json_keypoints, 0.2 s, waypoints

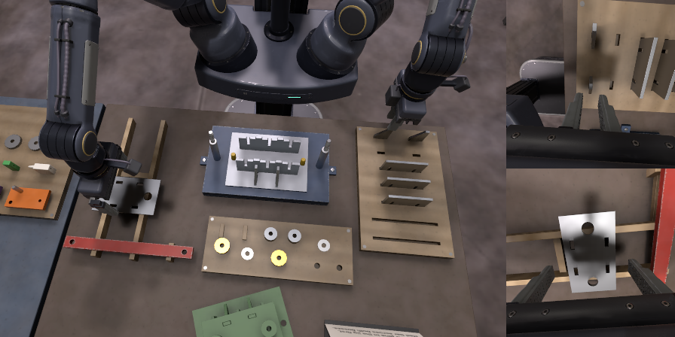R 518 -334 69, 0 0 -100, 100 0 0, 108. L 295 294 86, 0 0 -100, 100 -2 0, 22. Base. Camera 765 11 801, -40 -5 -91, -10 100 -2
{"right": {"points": [517.5, -334.6, 188.7, 453.5, -334.5, 68.6, 581.5, -334.0, 68.7]}, "left": {"points": [295.3, 294.4, 206.2, 316.1, 293.5, 86.2, 274.0, 294.5, 86.3]}, "base": [0.0, 0.0, 0.000]}

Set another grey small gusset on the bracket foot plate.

{"right": {"points": [517.4, -334.7, 188.7, 453.4, -334.6, 68.7, 581.4, -334.1, 68.7]}, "left": {"points": [295.3, 293.9, 199.6, 316.2, 293.6, 79.6, 274.1, 293.5, 79.7]}, "base": [0.0, 0.1, 0.000]}
